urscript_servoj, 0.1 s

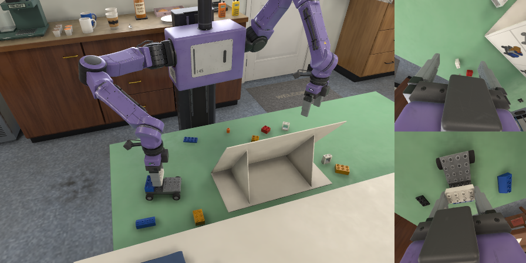R joints 112 65 53 98 -57 -87 -14, 503 -370 85, -1 0 -100, 93 -37 0, 63. L joints 158 14 -5 115 -4 -49 39, 450 319 162, 0 0 -100, 39 -92 0, 94. Torso joints 655. Base. Camera 1169 -444 787, -75 26 -62, 35 94 -3
servoj([1.9598, 1.1382, 0.9333, 1.7133, -1.0014, -1.5195, -0.2463]) # right
rq_move(85) # right
servoj([2.7562, 0.2520, -0.0878, 2.0117, -0.0785, -0.8548, 0.6727]) # left
rq_move(0) # left
set_torso([0.655])
set_base([0.000, 0.000, 0.0000])

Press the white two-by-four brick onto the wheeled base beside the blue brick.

servoj([1.9541, 1.1368, 0.9309, 1.7114, -1.0072, -1.5090, -0.2517]) # right
rq_move(118) # right
set_base([0.000, 0.000, 0.0006])
